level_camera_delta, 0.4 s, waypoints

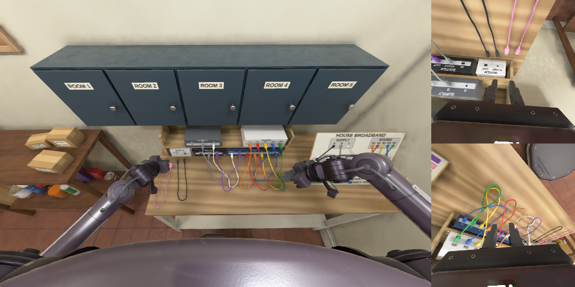R 308 585 276, -32 89 32, -71 0 -70, 25. L -259 612 369, 0 70 72, -100 0 0, 25. Base. Head 0 52. Camera 769, 0 79 61, 100 0 0

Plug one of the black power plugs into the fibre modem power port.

R500500500 L529599568478480497500 B500500500
